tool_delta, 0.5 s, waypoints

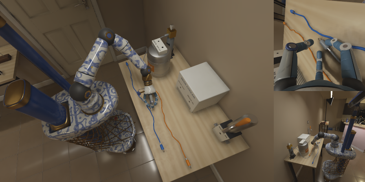R 9 910 383, 12 67 -73, -10 74 67, 37, tips 0 -27 147, 23 13 147, -23 13 147. Base. Camera 1760, -10 87 48, 99 11 0

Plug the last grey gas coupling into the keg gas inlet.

R500507505500500500499t500501500i499499500m501500500 B500500500
